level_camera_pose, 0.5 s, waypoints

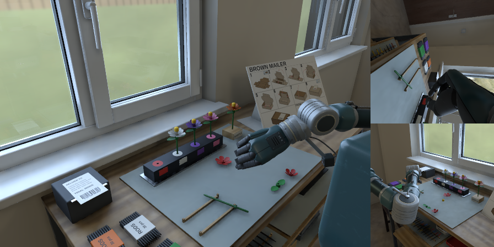R 136 401 594, -56 68 46, -69 -8 -72, 0, tips 16 36 123, 17 54 123, 6 44 74, -10 40 65, -21 39 59. Base. Camera 1329, -1 42 91, 100 3 0
R534600398444568546431492428000t500500500i500500500m500500500r500500500l500500500 B500500500

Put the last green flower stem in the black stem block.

R536619385428551547446500416006t499496502i499507502m500500501r500500501l500500501
